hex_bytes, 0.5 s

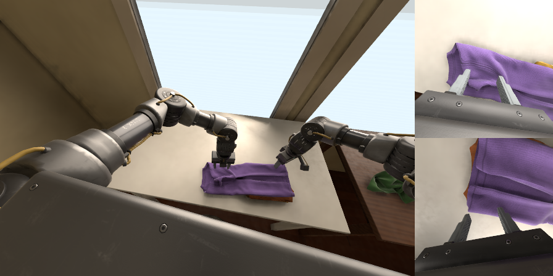R 395 684 321, 0 100 0, -91 0 -42, 60. L 77 706 315, 0 100 -5, 100 0 -5, 60. Base. Head 14 54. Camera 786, 0 81 58, 100 0 0

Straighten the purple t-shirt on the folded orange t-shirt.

7D181E83D7FF807B9A74A8B37E586E7FE7DB801744800800800800800
